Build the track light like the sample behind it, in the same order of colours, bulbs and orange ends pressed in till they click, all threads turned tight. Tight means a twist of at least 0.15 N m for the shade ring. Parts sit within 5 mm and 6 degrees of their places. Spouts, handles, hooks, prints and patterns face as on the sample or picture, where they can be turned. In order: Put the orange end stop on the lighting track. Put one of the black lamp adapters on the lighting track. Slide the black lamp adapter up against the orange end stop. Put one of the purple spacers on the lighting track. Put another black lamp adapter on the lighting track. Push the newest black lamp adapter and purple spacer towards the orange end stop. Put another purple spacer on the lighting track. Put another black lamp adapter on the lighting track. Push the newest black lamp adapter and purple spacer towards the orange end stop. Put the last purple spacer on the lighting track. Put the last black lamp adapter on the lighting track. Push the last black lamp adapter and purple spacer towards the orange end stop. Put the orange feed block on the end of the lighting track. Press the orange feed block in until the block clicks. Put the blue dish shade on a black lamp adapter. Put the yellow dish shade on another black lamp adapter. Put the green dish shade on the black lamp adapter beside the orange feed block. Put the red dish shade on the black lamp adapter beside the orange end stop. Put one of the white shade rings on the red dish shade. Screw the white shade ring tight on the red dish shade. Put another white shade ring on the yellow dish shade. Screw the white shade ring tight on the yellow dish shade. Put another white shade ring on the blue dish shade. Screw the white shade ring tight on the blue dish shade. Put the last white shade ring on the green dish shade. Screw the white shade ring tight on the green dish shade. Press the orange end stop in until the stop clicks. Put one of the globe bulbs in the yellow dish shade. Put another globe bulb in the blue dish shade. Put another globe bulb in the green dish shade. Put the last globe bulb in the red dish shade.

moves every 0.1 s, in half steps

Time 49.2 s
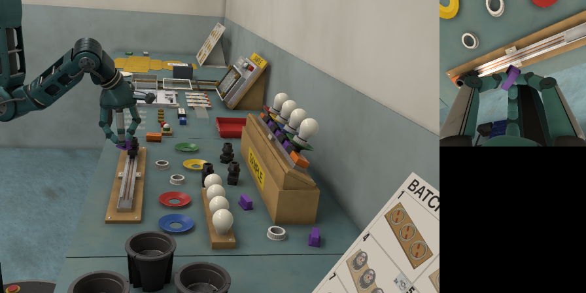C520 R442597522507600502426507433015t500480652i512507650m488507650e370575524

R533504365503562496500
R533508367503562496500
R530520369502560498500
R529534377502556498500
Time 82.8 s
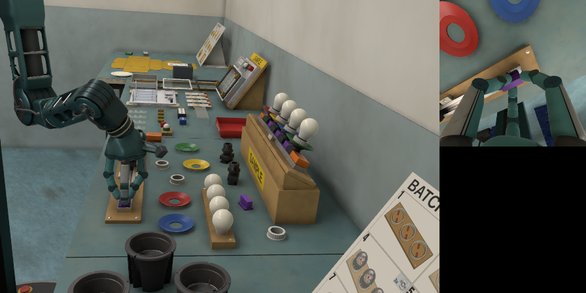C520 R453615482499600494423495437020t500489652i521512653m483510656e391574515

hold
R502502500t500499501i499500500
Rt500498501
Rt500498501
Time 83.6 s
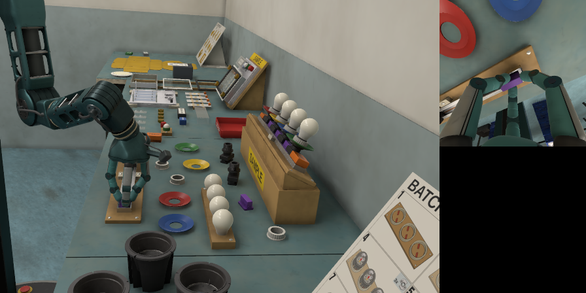C520 R453616482494600493423491437020t500486653i521512652m485509655e393574515

R502500502
R499500508
R497498520
R495498534
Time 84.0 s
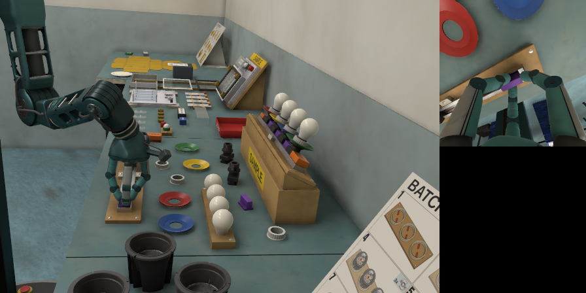C520 R453616484494600493423491437020t500486652i521512652m485509655e392574516

R494500546t500503501i500500501
R493500548t500505500i499500501
R494500540t500507500
R497500524t500509498i498499500
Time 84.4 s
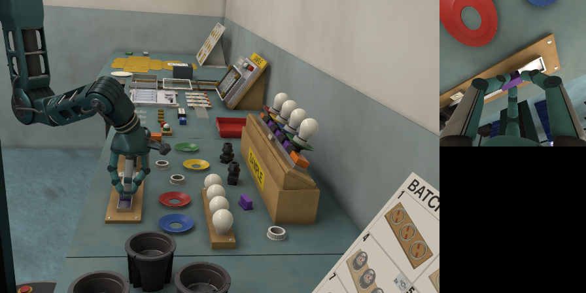C520 R452616493495600493423491437021t500486654i521512653m485509655e388575520

Rt500510496i497498499
Rt500510494i496498498
hold
hold
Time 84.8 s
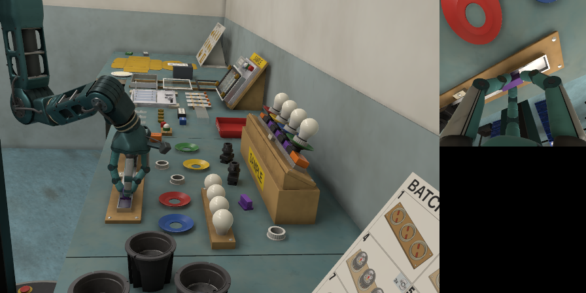C520 R452616495495600493423491437020t500488653i521512653m484509655e387575520

Rt500500499i499500499
hold
Rt500500498
Rm506496497
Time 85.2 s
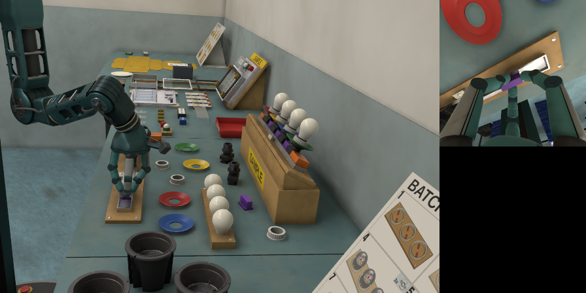C520 R452616494494600493423491437021t500486653i521512652m485509655e387575520

Rt500501499m502499499
Rt500501501i501500500m499501500
R502500500500502500500t500500501i501501500m498501500
Rt500499500i502501500m498501500
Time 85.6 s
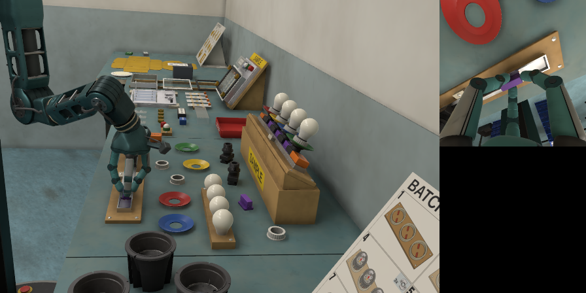C520 R452616494494600493423491437023t500485653i522512652m483510655e387575520

Rt500498500i503502500m498501500
R500498500t500493499i505503500m494503499
R500482500500502500500t500487499i509505500m489506497
R501466504500500500500t500484499i513507500m488507497
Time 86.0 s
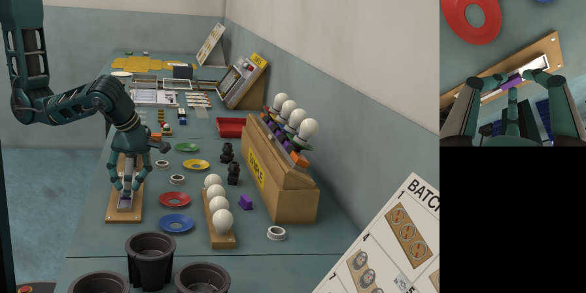C520 R452614494494600493422491438034t500479653i526515652m479512654e388575520

R515460522500496500500t500488500i509505500m492505498
R532460543500492498500i504503500
R555466568503482496500i499500500
R568476590505472497500i497498500
